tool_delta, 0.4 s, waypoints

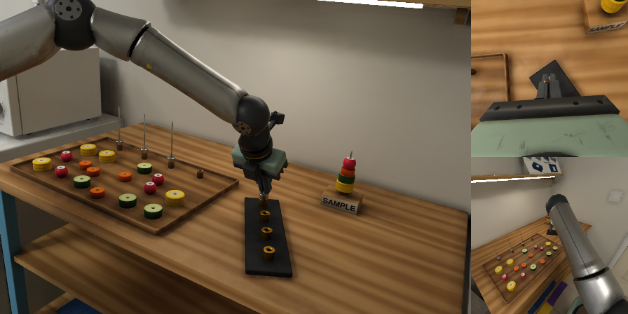R 103 394 845, 26 86 43, 86 0 -52, 3. Base. Camera 454, 3 36 93, 100 -8 0

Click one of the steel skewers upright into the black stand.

R501500497500500500551 B500500500
